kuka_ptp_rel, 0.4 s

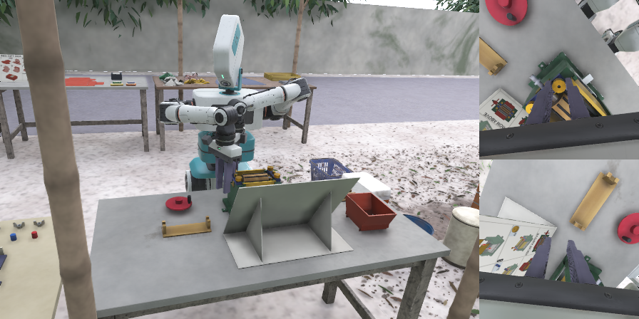R joints 103 14 -92 49 -82 100 101, 600 -139 197, 0 0 -100, -91 -42 0, 32. L joints 121 3 -107 90 121 -77 136, 395 -48 172, 0 0 -100, -84 54 0, 25. Torso joints 290. Base. Camera 1664 -391 748, -89 26 -37, 26 97 5

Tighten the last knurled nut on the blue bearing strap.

R: PTP_REL {A1 -0.02, A2 -0.09, A3 -0.02, A4 -0.10, A5 -0.01, A6 0.00, A7 -0.02}
R: GRIP(31.0)
L: PTP_REL {A1 -5.87, A2 1.47, A3 6.60, A4 0.29, A5 -6.63, A6 -5.27, A7 -47.71}
L: GRIP(0.3)
